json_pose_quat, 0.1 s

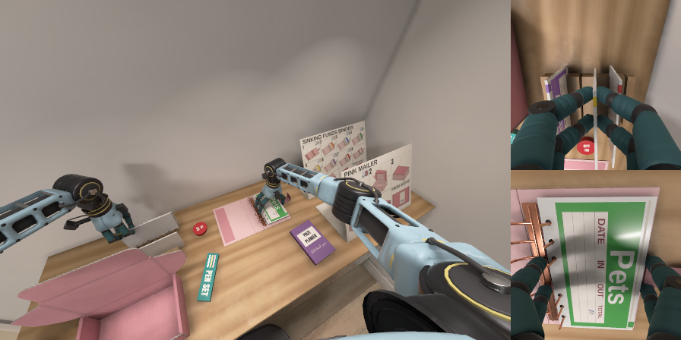R 566 -251 820, -2 5 -100, 9 -99 -5, 108, tips 19 -62 131, 19 62 131, -19 62 132, -19 -62 131. L 538 293 943, 0 0 -100, 99 17 0, 0, tips 18 6 131, 19 -8 130, -19 -7 131, -19 7 130. Base. Camera 134 -27 1484, 69 -24 -68, -33 -94 0
{"right": {"position": [0.566, -0.251, 0.820], "rotation": [0.025, -0.999, -0.047, 0.008], "gripper": 0.108, "thumb": [0.019, -0.062, 0.131], "index": [0.019, 0.062, 0.131], "middle": [-0.019, 0.062, 0.132], "ring": [-0.019, -0.062, 0.131]}, "left": {"position": [0.538, 0.293, 0.943], "rotation": [0.000, -0.644, -0.765, -0.001], "gripper": 0.000, "thumb": [0.018, 0.006, 0.131], "index": [0.019, -0.008, 0.130], "middle": [-0.019, -0.007, 0.131], "ring": [-0.019, 0.007, 0.130]}, "base": [0.000, 0.000, 0.000]}

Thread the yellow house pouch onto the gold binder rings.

{"right": {"position": [0.565, -0.252, 0.820], "gripper": 0.112, "thumb": [0.019, -0.071, 0.129], "index": [0.019, 0.072, 0.128], "middle": [-0.019, 0.074, 0.126], "ring": [-0.019, -0.070, 0.129]}, "left": {"position": [0.539, 0.292, 1.004], "rotation": [-0.001, -0.644, -0.765, 0.003], "thumb": [0.018, -0.007, 0.125], "index": [0.019, 0.008, 0.122], "middle": [-0.019, 0.012, 0.120], "ring": [-0.019, -0.011, 0.121]}}
